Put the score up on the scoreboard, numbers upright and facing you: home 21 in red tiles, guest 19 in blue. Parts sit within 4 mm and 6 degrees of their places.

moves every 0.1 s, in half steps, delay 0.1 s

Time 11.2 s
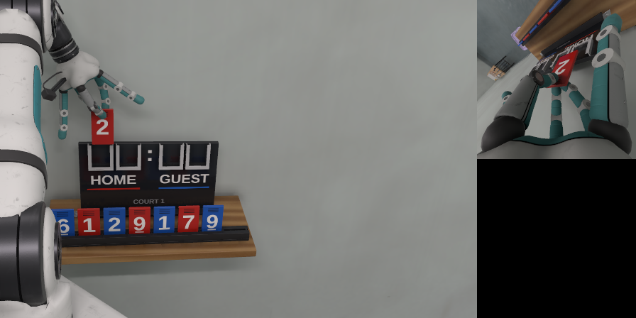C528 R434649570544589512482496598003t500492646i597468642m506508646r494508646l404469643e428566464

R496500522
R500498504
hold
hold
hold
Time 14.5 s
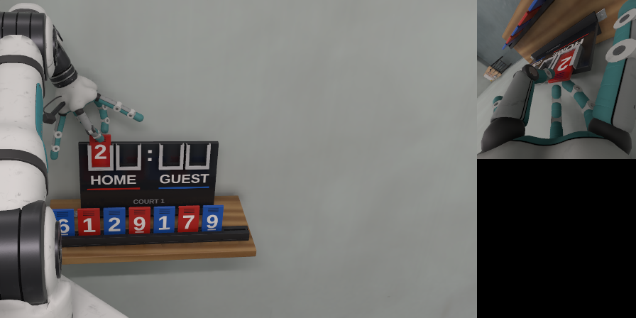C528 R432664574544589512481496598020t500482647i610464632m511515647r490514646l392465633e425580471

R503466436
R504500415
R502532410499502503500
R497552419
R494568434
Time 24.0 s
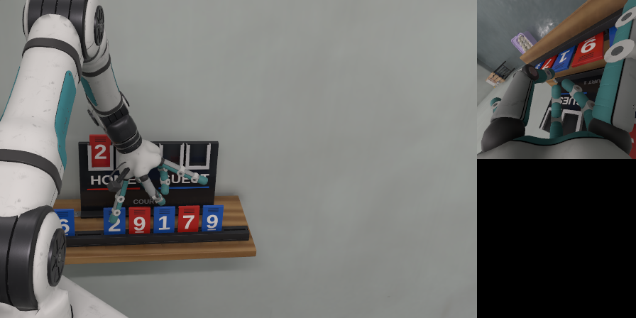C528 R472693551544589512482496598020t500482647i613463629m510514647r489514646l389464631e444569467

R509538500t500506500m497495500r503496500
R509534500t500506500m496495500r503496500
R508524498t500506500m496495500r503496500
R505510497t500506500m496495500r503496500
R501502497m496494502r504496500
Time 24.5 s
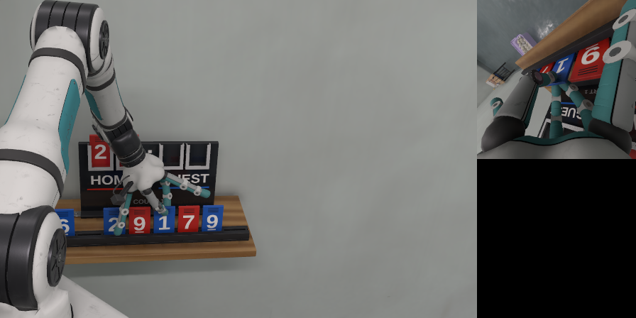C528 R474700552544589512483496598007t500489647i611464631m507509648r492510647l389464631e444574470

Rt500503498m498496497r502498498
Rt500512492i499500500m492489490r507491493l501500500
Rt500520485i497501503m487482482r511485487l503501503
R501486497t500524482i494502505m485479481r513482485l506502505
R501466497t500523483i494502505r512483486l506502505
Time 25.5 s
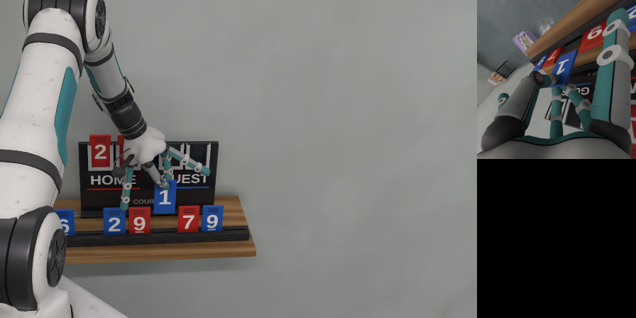C528 R474680553544589512483495598002t500492646i600467640m506508648r494508646l400467640e444564464

R506398539i499500500m485479481l501500500
R507404550i498501501l502501501
R507408559
R504426565i496501502r512484487l504501502
R500448572
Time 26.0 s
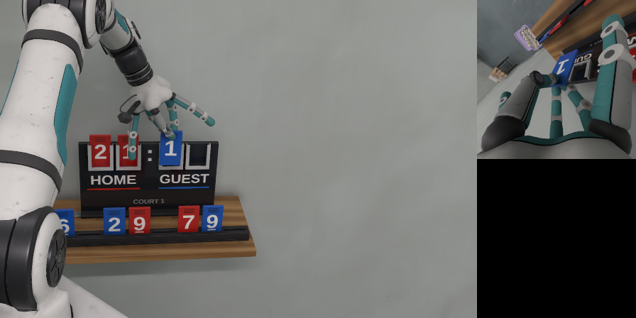C528 R475653568544589512483496598002t500492646i596469642m505508648r494508646l404469642e445564464

R496468572i496501502l503501502
R493484562i496501502l503501502
R494494541
R498498519i497501501l501500500
hold
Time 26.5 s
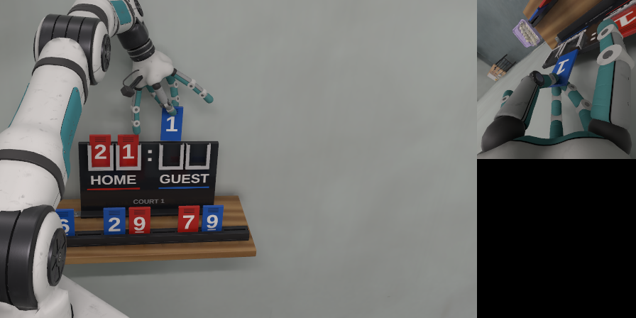C528 R474650582544589511483496598002t500492646i591470645m505508648r494508646l408470645e444581473

R500496496
Rl502501501
hold
R501498497
Rm484478480
R502498495
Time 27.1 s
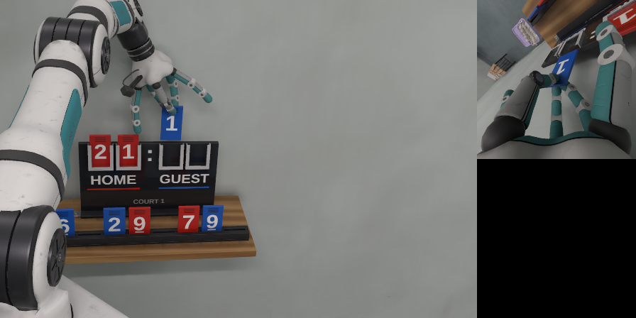C528 R474650582544589512483496598002t500492646i589471645m505508648r494508646l410471645e444581473

Rr511484488
hold
hold
R500502496501500497500
R501508493502502495500
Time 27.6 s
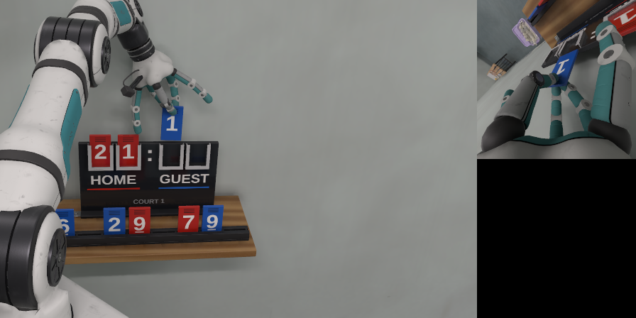C528 R474650582545589512483496598002t500492646i589471645m505508648r494508646l410471645e444581473

R501514493503502496500
R500522496
R500538496
R500554496
R500560496
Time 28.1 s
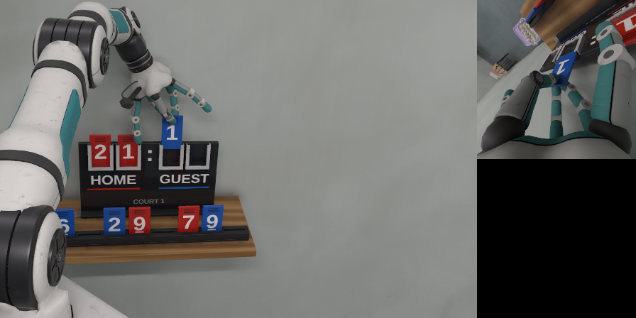C528 R474657582546588512484495599002t500492646i589471645m505508648r494508646l410471645e444582473

R501556497t500517489m488482485r509488491
R500538496t500506497m496494496r503496498
R500520496t500499500m500501500r499500500
R500504496
Rt500500499m500500499r500500499
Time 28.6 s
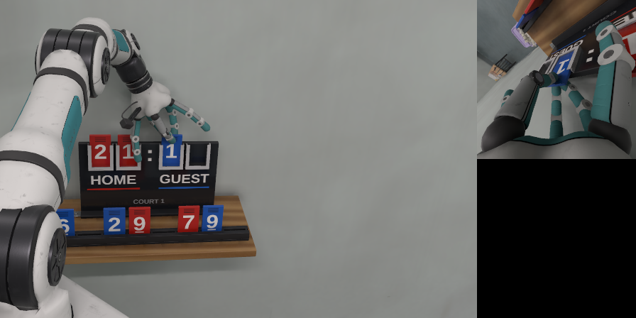C528 R474668582546588512484495598006t500490647i589471645m506509648r493509647l410471645e444586475

Rt500500499m500500499r500500499
Rt500498499m501502499r499502499
Rt500493499i508498496m504506499r496505500l492498496
Rt500492500i515495491l487496492
Rt500495501i516495490m503504500r498503501l484495489
Ri514495490l486495489
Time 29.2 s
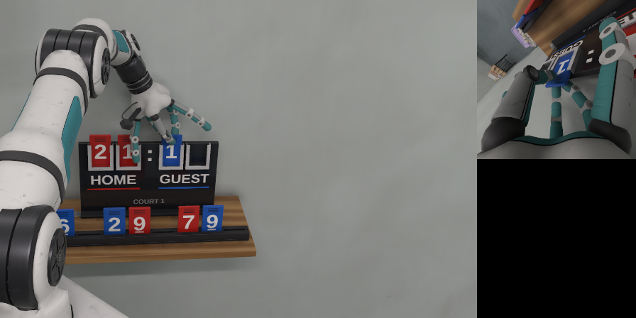C528 R474669582546588512484495598017t500484646i596469641m509513647r490513646l404469642e444586475

R500484496i509497493l490496492
R502464495i506498495l494498495
R508448480l496499497
R518446460i502499498
R531468437i501500499m500499500
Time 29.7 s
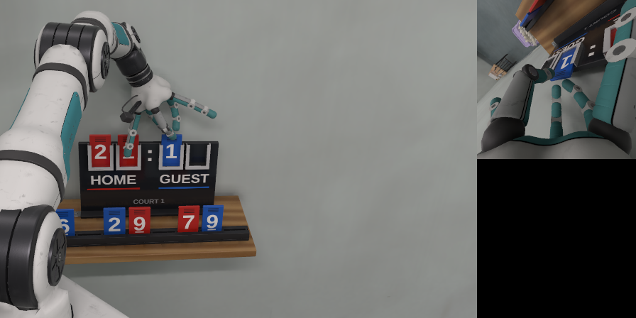C528 R475663581546588512483495598020t500482647i611464630m511515647r489514647l388464630e444582473

R540500419i501500499
R546532419498498501500
R551550427
R552568447
R551578463
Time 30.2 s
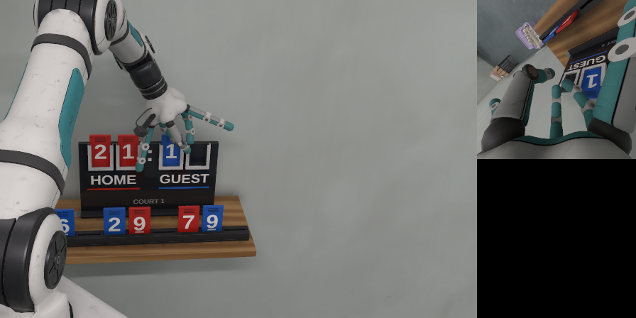C528 R487667561546588513482495598020t500482647i613463629m511514647r489514647l387463629e450564463

R548584476
R546584481
R538570486
R530552487500500500500
R516528492
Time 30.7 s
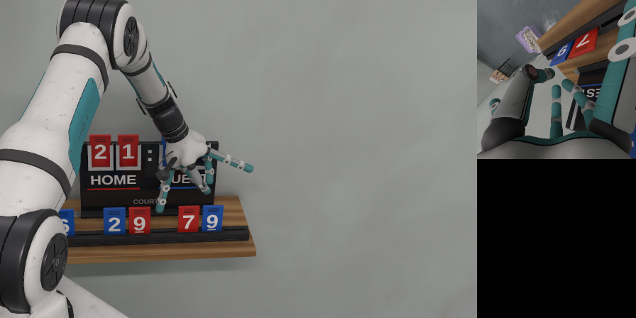C528 R498688556546588512483496598020t500482647i613463629m511514647r489514647l387463629e456572468

hold
hold
R501496497
hold
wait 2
R501496497
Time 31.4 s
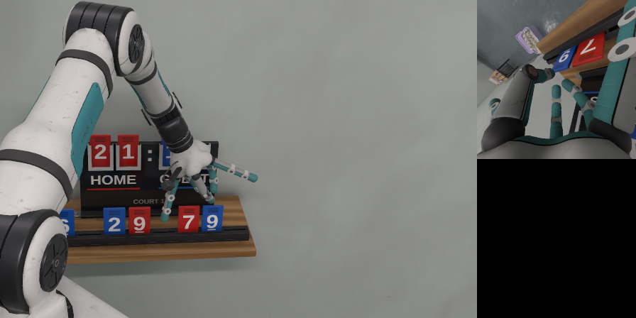C528 R500691556546588512482496598020t500482647i613463629m511514647r489514647l387463629e457573468

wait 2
R501498497
R502502499
R504514500
R506528499t500503500m498497500r502498500
R508538498t500505500m496495500r503496500
R509536500t500505500r504495500
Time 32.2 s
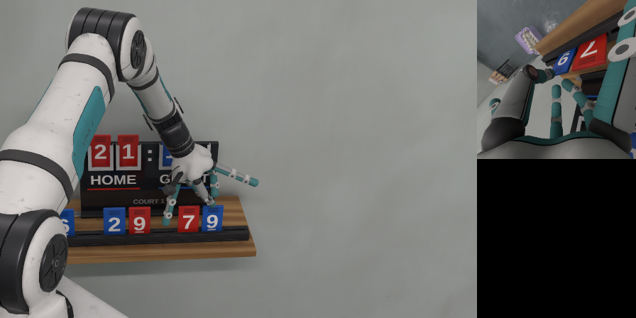C528 R501695556546588512483496598017t500483647i613463629m510513647r490514647l387463629e457576469

R509528500t500505499m496495499r504495499
R506516499t500505500m496495499r504495499
R501506497t500505500m496495500r504495499
Rt500499500m499499499r503496500
Rt500507495i499500501m495494495r505494495l501500501
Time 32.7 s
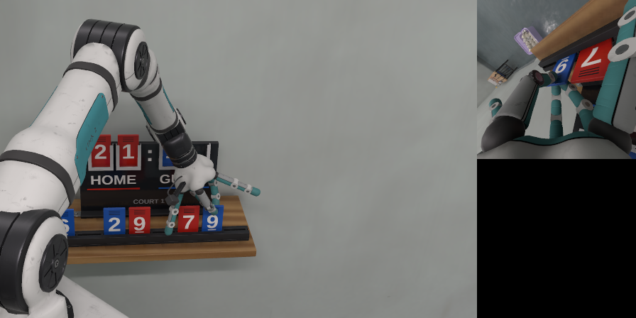C528 R502700557546588512482496598005t500489648i613463629m506508648r493509648l387463629e459581471

R501500497t500516488i494502505m490488489r510488489l503501503
Rt500524483m486482484r514483484l506502506
R501496497i494502505l507502506
R501482497i494502505l507502506
R501462497t500521485i494502505l506502505
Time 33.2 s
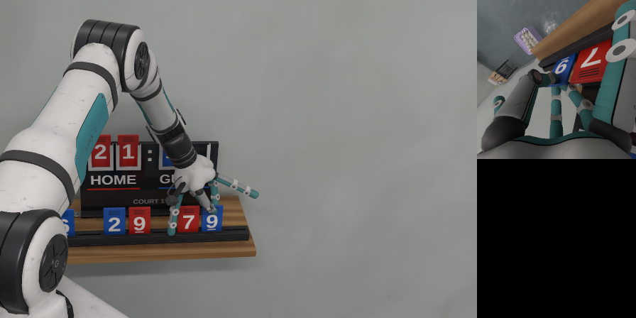C528 R502701557546588512482496598002t500491645i606465635m506507646r494507646l393465635e459581471

R499434498i494502504l506502504
R499410498i494502504
R496394504i494502504
R490392512i493502504l505502503
R483396524l506502504
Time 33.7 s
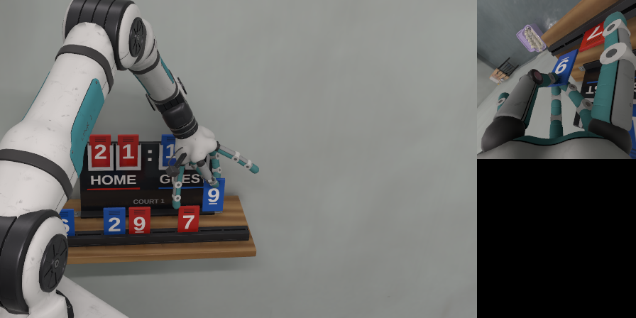C528 R502680558546588512482495598002t500491645i597468641m506507646r494507646l401468640e457570466

R478400536i496502502
R473406545i496502502r513484486
R471410553
R471428559
R476452564
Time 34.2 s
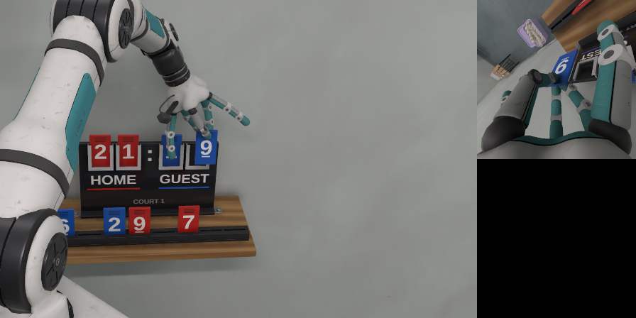C528 R494653572546588512483496598002t500491645i591471645m506507646r494507646l406470644e453569467

R480470564
R486484556
R492494542
R497498521
hold
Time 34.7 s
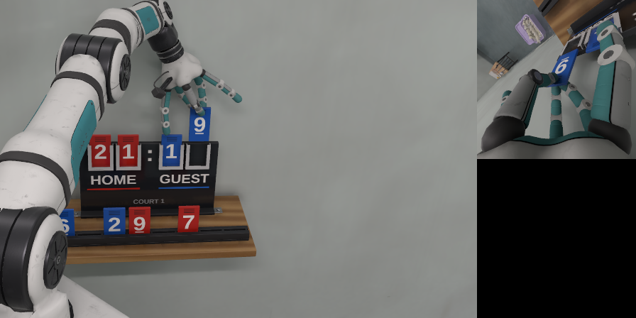C528 R490650585545588511483496598002t500491645i590471645m506507646r494507646l407470644e452588475

R500496496
hold
R500498496500498500500
Ri499500500m486482484l499500499
R500500496
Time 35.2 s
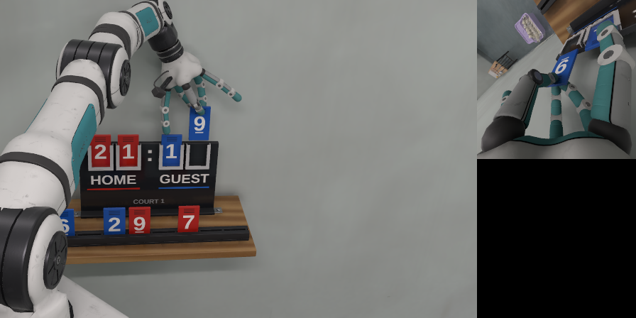C528 R490650585545588512482496598002t500491645i590471645m506507646r494507646l407470644e451590476

R502504495
R503510496503502501500l502501501
R503516496
R500528496
R499544494
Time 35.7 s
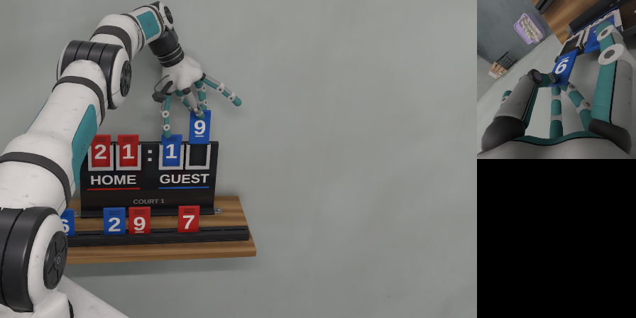C528 R491654586545588512483495598002t500491645i589471645m506507646r494507646l408470644e452591476

R499556494l502500501
R500558496
R500550496t500512492m492490492r507491493l501500500
R500532496t500501499m499499499r501499499l499500500
R500514496t500499500m500501500r500501500
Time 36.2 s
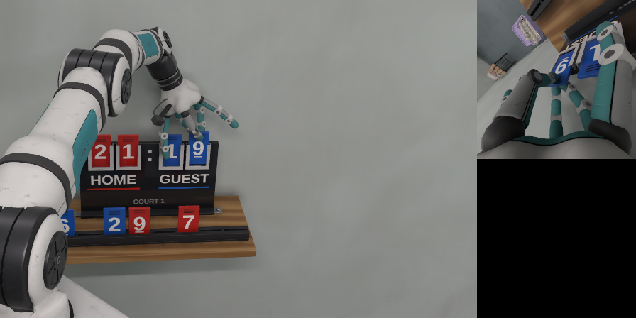C528 R491667585545588512483495598003t500490646i589471645m506507646r494507646l410471645e452594477

hold
Rt500500499m500500499r500500499
Rt500499499m500500499r500500499
Rt500496499i502499499m502503499r498503499l499500499
Rt500493500i511496494m504506500r497505500l492497495
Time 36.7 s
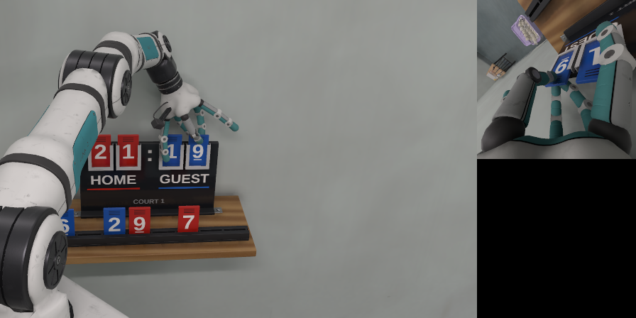C528 R491669585545588513483495598008t500488645i589471645m507509646r492509646l408470645e452595477

Rt500494501i513496492r497505500l489496493
R499496494t500497502i516495490l488496492
Rt500500501i513496490l491497493
Ri510497492l493498494
Rl493498494
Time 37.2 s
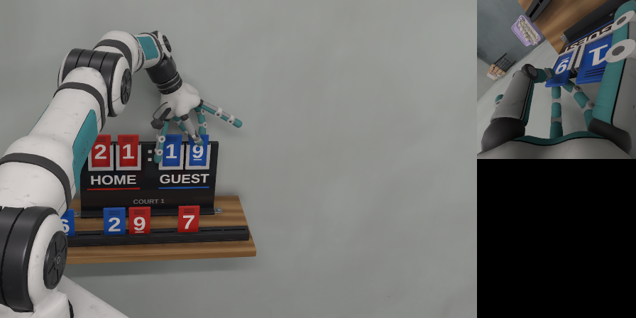C528 R490669585545588512483495598020t500482647i609465632m511514646r489514646l393465635e452594477

Rl494498495
R500496496
R502478495
R501458493
R508448476500500500500
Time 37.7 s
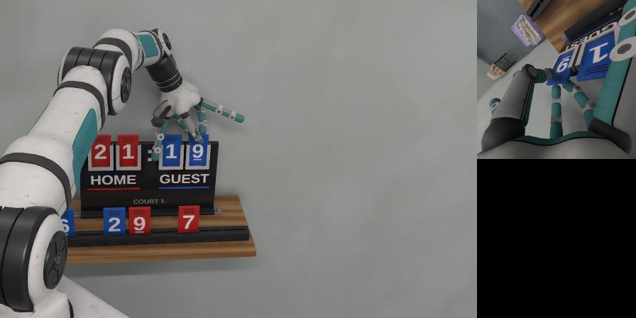C528 R491666585545588513483495598020t500482647i612464630m511514647r489514646l387463630e452594477

R514452453t500499500m500501500r500501500
R522468433t500496500m502504500r498504500
R524490419t500492500m504506500r496507500
R529504411t500490500m506508500r494509500
R535502404t500489500m507509500r493509500
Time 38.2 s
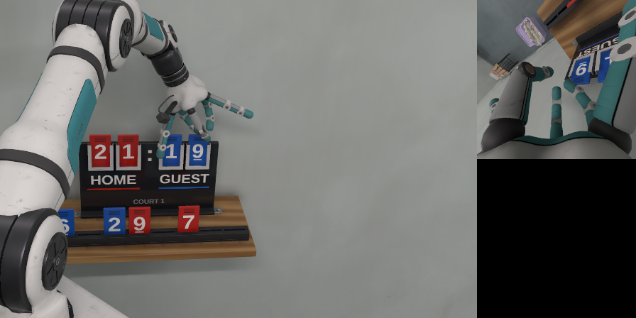C528 R496659568545588513482495598034t500474647i612464630m514520646r486520646l387463630e454567465

R542496401t500489500m507510500r493509500
R543486402t500491500m506508500r494508501
R541482412
R533484432
R524488454
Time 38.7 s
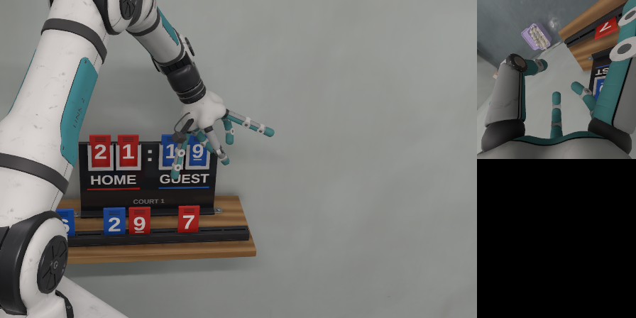C528 R506657547545588513482495598058t500462647i612464630m522530646r478530647l387463630e457552453

R511494477
hold
hold
R501496497
hold
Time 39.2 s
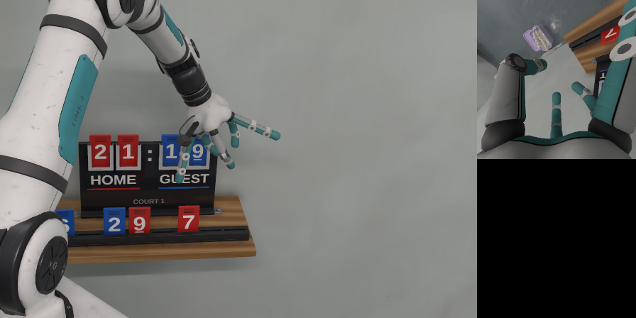C528 R508656543545588512482495598059t500462647i612464630m522530646r478530647l387463630e458549449

hold
R502498499
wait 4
R501496497
hold
hold
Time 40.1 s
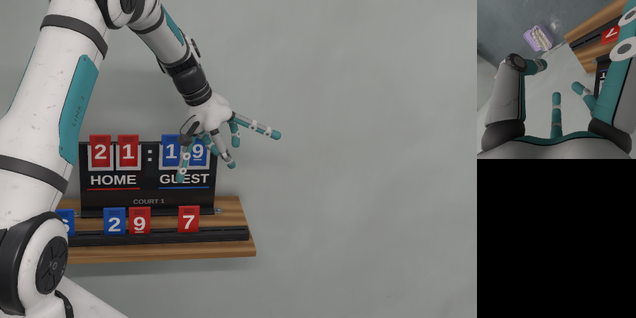C528 R508656543545588512483495598059t500462647i612464630m522530646r478530647l387463630e458549449

hold
hold
hold
hold
hold
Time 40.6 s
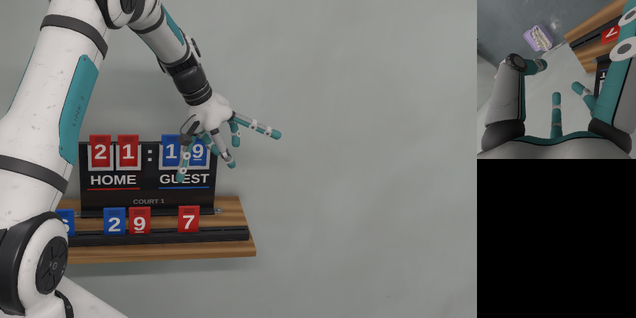C528 R508656543545588512483495598059t500462647i612464630m522530646r478530647l387463630e458549449

hold
hold
hold
hold
hold
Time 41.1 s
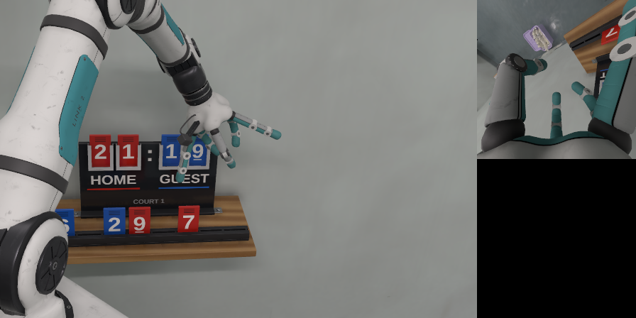C528 R508656543545588512483495598059t500462647i612464630m522530646r478530647l387463630e458549449

done
